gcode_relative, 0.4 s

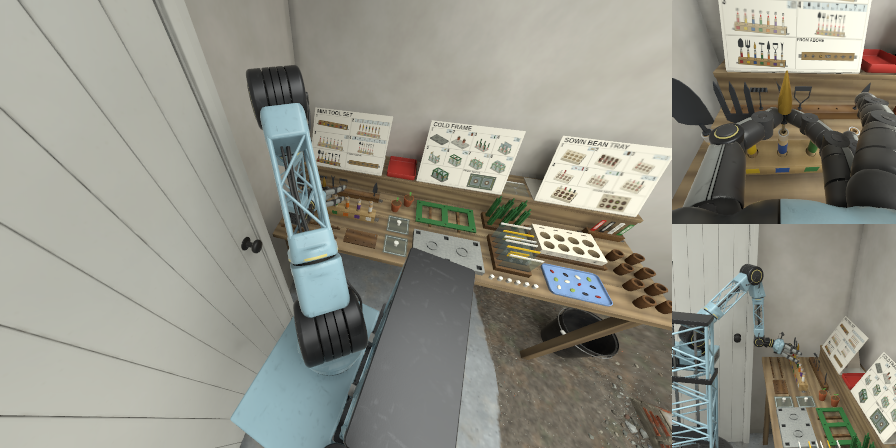R 420 -605 157, 14 -95 -27, -99 -14 -1, 2, tips 0 -13 175, 30 100 174, 0 12 178, -30 100 174. Base. Head -63 49. Camera -24 133 873, 30 -59 -75, -89 -45 0

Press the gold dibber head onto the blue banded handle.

G91 G1 X-1.3 Y-0.9 Z-2.7 A0.0 B0.0 C0.0 S0.0
